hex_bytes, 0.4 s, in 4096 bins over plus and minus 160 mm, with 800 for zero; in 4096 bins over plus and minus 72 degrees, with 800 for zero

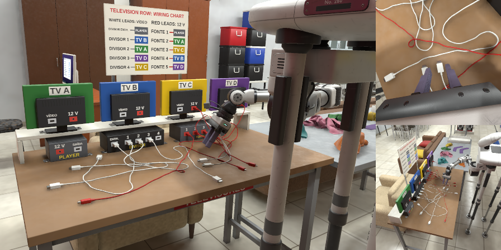R 91 384 1219, -50 86 -10, -23 -1 97, 35. Base. Camera 467, 1 25 97, 100 -3 0

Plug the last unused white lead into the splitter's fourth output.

7C07F6870800800800AF1800800800
